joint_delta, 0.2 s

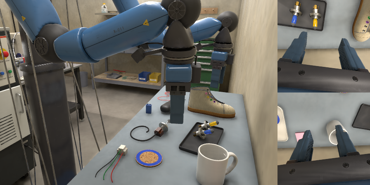R joints -14 26 84 7 -110 -11, 562 -67 234, -2 11 -99, -46 88 11, 46. L joints 14 22 86 0 -110 -12, 540 334 205, -3 0 -100, -4 100 0, 64. Torso joints 845. Base. Camera 750 -472 436, -56 76 -33, 81 59 0

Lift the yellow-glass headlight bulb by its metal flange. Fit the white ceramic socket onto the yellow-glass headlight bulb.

R503461530526511422500 L495500480498516514493 B500500500
